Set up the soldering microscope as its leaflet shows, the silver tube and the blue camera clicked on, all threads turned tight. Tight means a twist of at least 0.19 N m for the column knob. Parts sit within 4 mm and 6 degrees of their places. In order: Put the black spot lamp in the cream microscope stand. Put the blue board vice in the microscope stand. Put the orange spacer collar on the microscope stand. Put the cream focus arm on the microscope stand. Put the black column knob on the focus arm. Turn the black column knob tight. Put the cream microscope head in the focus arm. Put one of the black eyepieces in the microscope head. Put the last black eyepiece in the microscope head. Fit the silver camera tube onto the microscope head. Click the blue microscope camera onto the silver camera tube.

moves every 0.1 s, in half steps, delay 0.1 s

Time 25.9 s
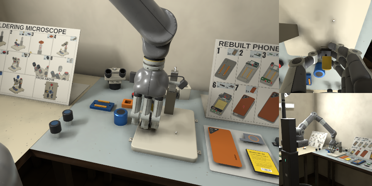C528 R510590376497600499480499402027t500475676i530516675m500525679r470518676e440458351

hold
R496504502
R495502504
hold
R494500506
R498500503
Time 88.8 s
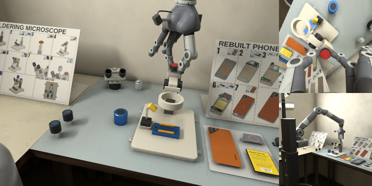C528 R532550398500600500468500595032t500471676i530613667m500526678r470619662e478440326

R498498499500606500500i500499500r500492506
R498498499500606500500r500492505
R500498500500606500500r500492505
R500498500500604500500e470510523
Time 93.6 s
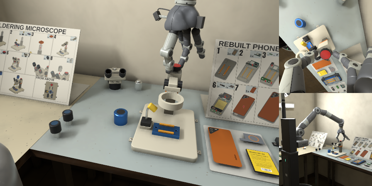C528 R532550398500600500567500574047t500464676i530625657m500534679r470625657e470441332

R501498498500394500500
R500500500500394500500
R500502500500392500500
R500500500500392500500
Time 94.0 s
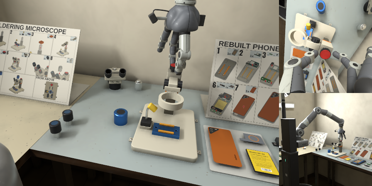C528 R532550398500600500480500598047t500464676i530625657m500534679r470625657e476440327

R500498500500394500500
R500498500500394500500
R500500500500394500500
R500500500500394500500
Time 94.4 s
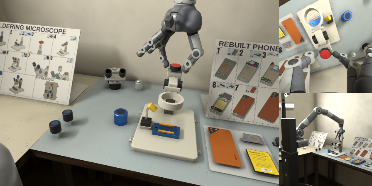C528 R532550398500600500414500551047t500464676i530625657m500534679r470625657e481440323

R500500500500412500500
R500500500500454500500
R500500500500488500500
hold
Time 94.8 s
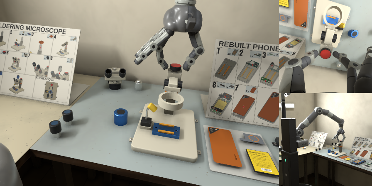C528 R532550398500600500400500503047t500464676i530625657m500534679r470625657e485440321

hold
Rt500505500m500494500
R500500500500506500500
R500500500499528502500t500505500m500494500
R500500500500556500500t500505500m500494500
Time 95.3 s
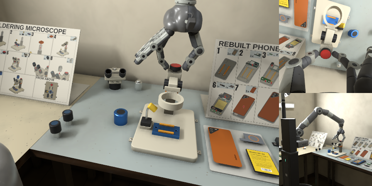C528 R532550398500600500400500503042t500466676i530625657m500531679r470625657e485440321

R500500500500580500500t500505500
R500500500500598500500t500501500m500497499
R500500500500604500500t500506498i500496503m500490496r500497502
R500500500500606500500t500511496i500493506m500482493r500493506e471500519
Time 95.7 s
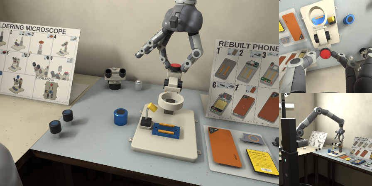C528 R532550398500600500419500558035t500470676i530625657m500528679r470625657e482440323

R500500500500606500500t500514495i500493506m500478492r500493506
R500498500500606500500i500492506r500492506
R500498500500606500500i500492506r500492506
R500498500500604500500i500492506r500492506
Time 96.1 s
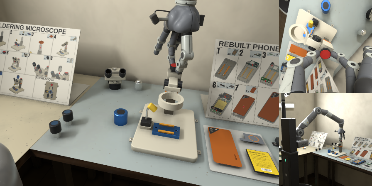C528 R532550398500600500487500599032t500471676i530617663m500526678r470617663e476440327

R500498500500604500500i500492505r500492505
R498498499500606500500i500492505r500492505
R499498502500606500500i500492505r500492505
R499498502500606500500i500492505r500492505
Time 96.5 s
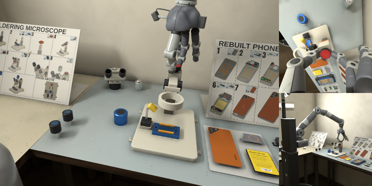C528 R532550398500600500555500583032t500471676i530608669m500526678r470608669e471441331

R499498502500606500500i500493504
R499498502500606500500
R499498502500606500500
R499498502500604500500e468516526
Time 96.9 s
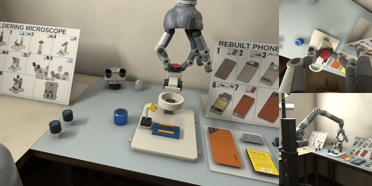C528 R532550398500600500599500516032t500471676i530600675m500526678r470600675e465443336

R499498502500606500500
R499498502500606500500
R499498502500606500500
R499498502500606500500
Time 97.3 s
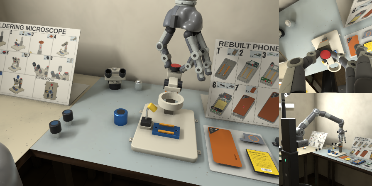C528 R532550398500600500573500431032t500471675i530598675m500526678r470599675e458447341

R502498501500604500500
R502498501500606500500
R502498501500606500500
R502498501500606500500
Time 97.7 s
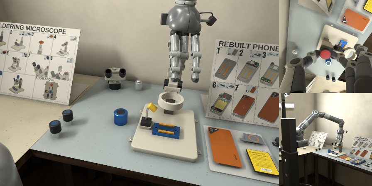C528 R532550398500600500499500400032t500471675i530598675m500526678r470599675e452453347

R502498501500606500500
R502498501500606500500
R500498500500606500500
R500498500500598500500
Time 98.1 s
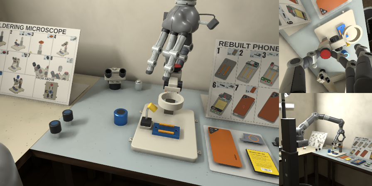C528 R532550398500600500426500432032t500471675i530598675m500526678r470599675e447461352

R500498500500560500500
hold
R500496500500502500500
hold
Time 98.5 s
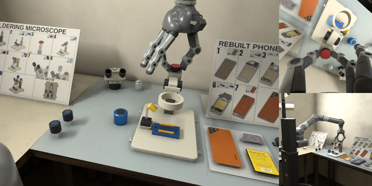C528 R532550398500600500404500474032t500471675i530598675m500526678r470599675e444467356

R500498500500498500500t500510497i500499500m500484495
R500498500500494500500t500503499m500494499
R500496500500486500500t500499500i500501500m500501500
R500498500500462500500t500498500i500501500m500502500
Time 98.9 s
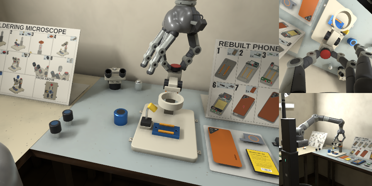C528 R532550398500600500404500472032t500471675i530597675m500527678r470599675e444466356

R501498498500434500500t500497500m500503500
R501500498500412500500t500496500m500504500e515470481
R500500500500400500500t500495500i500512492m500505499r500512492
R500500500500396500500i500519488r500519488
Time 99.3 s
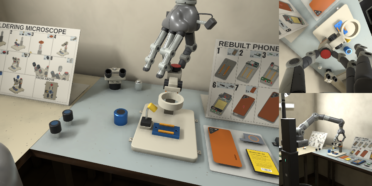C528 R532550398500600500427500431039t500468676i530599675m500530679r470599675e447461353

R501498498500394500500i500520487m500502500r500519487
R498500499500394500500i500514489r500513490
R499500502500394500500i500508493
R500500500500394500500i500505496r500505496
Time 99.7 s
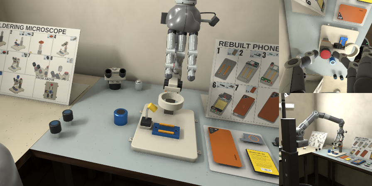C528 R532550398500600500500500400046t500464676i530620662m500534678r470618663e452453347

R501498498502394501500
R500498500502396501500r500505496
R500500500500396500500i500502498r500504496
R498500499500394500500r500503497
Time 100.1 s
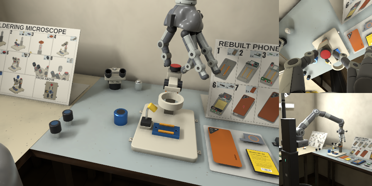C528 R532550398500600500573500432046t500464676i530624658m500534678r470622660e459447341

R500498500500394500500
R500498500500396500500
R500500500500396500500
R498500499502394501500
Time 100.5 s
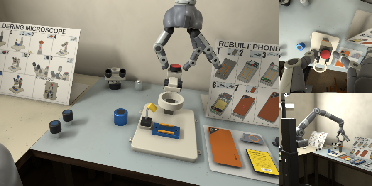C528 R532550398500600500600500507046t500464676i530624657m500534678r470624657e465443336

R500500500502394501500
R501500498500396500500
R500500500500396500500
R500500500500394500500
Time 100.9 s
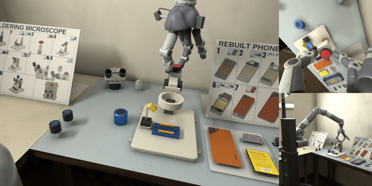C528 R532550398500600500563500578046t500464676i530625657m500534678r470624657e471441331

R500500500500394500500
R500500500500396500500e518498488
R500500500500402500500
R500498500500440500500
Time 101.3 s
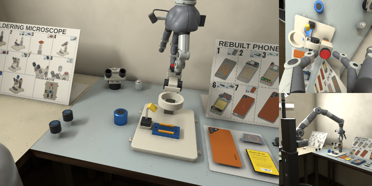C528 R532550398500600500486500599046t500464676i530625657m500534678r470624657e476440327

hold
R500500500500498500500
hold
hold
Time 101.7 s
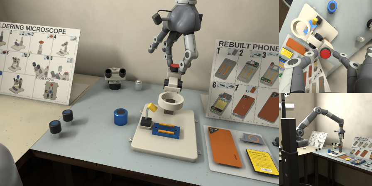C528 R532550398500600500460500592046t500464676i530625657m500534678r470624657e478440326

Rt500504500m500495500
R500500500500506500500t500510500
R500500500500530500500t500506500m500494500
R500500500500556500500t500505500m500494500
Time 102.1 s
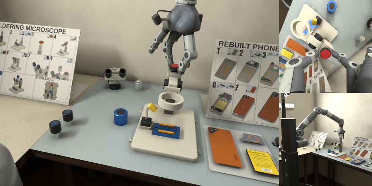C528 R532550398500600500464500593037t500469676i530625657m500530678r470624657e478440326

R497500501500580500500t500499500m500494500
R497500501500596500500t500507498i500498502m500490497r500498502
R497500501500602500500t500515495i500493506m500479492r500493506
R498500499500604500500t500522492m500471487
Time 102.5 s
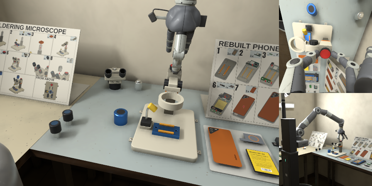C528 R532550398500600500528500596033t500470676i530624658m500526678r470624658e474440329

R497500501500602500500i500492506r500492506
R499498502500602500500t500521493i500492506m500471488r500492506
R499498502500604500500i500492506r500492506
R499498502500604500500i500492505r500492505
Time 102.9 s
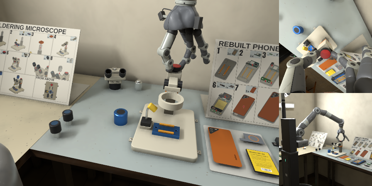C528 R532550398500600500583500556031t500471675i530615665m500526678r470615665e469442333

R499498502500604500500i500492505r500492505
R499498502500602500500i500492505r500492505
R499498502500602500500i500492505r500492505
R501498503500604500500i500493504r500492504e468520526
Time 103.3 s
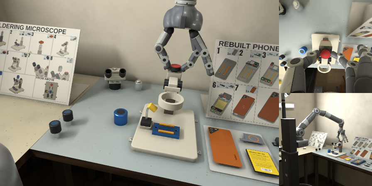C528 R532550398500600500598500479031t500472675i530605671m500526678r470605671e463444337

R501498503500604500500
R501498503500602500500
R502498501500602500500i500498501m500470488r500496501
R502498501500604500500
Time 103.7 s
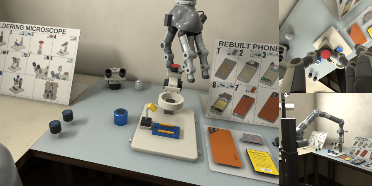C528 R532550398499600500545500411031t500472675i530599675m500526678r470597675e457449343

R502498501501604498500
R502498501501600498500
R502498501500580500500
R503498499500558500500
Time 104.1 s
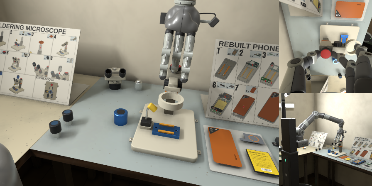C528 R531550398500600500471500404031t500473675i530598675m500526678r470594676e451455348

R507498497500548500500
R505498496500544500500
R505498496500534500500
R504498498500522500500
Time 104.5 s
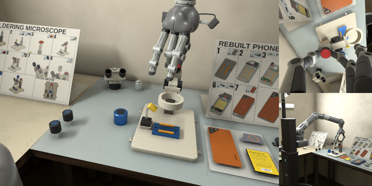C528 R532550398500600500440500420031t500473675i530598675m500527678r470594676e448459351

R501498498500518500500
R500500500500494500500
hold
hold
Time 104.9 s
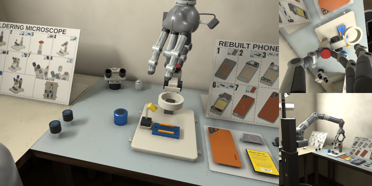C528 R532550398500600500439500421031t500473675i530598675m500527678r470594676e448459351

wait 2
R500498500t500511497m500482494
Rt500501500m500498500
Rt500499500m500501500
Rt500497500m500502500
R500498500500502500500t500497500m500503500
Rt500493500i500506497m500506500r500507497
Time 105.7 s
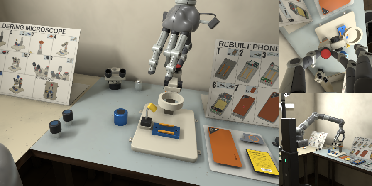C528 R532550398500600500438500421036t500470676i530598675m500530679r470594676e448459351

R498500499t500490500i500515491m500509499r500515492
Ri500516490m500507499r500521488
R500500500i500514490r500519488
R499496502500498500500t500496500i500513490m500502500r500515489
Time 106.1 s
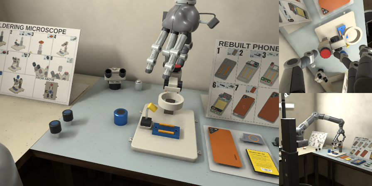C528 R532550398500600500438500422052t500462676i530610669m500537678r470607669e448459351

R493480507500488500500t500489500i500510492m500510500r500509493
R480468515502472501500t500486500i500507494m500513500r500506495
R455486528503454499500
R433508542506440499500i500502498
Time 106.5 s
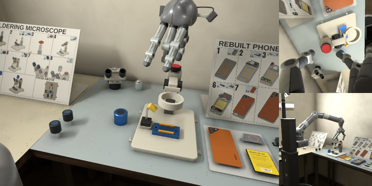C528 R530546400499600501447500415069t500453676i530623659m500545678r470622659e447456350

R420510547506432499500t500497500r500501499
R419500545507428497500
R424496545507426497500
R429496548507424497500
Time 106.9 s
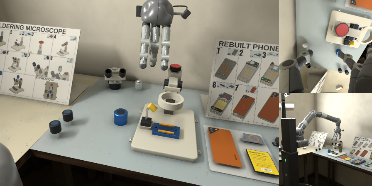C528 R511547411499600505502505400081t500447676i530624657m500551678r470624657e441451346

R440502554508426496500
R445508557508426496500
R450514560509426494500
R453520562507426493500
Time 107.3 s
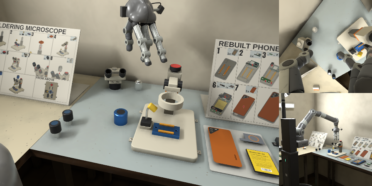C528 R498548423499599510557509419081t500447676i530624657m500551678r470624657e439448343

R454524565507426493500
R454526568507426493500
R457528567507430490500
R455530566506434492500
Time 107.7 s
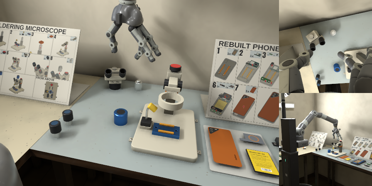C528 R488553438498599513593507464081t500447676i530624657m500551678r470624657e442452347

R456530562503442492500
R461530554503452492500
R469530539503464495500
R477530528502474497500
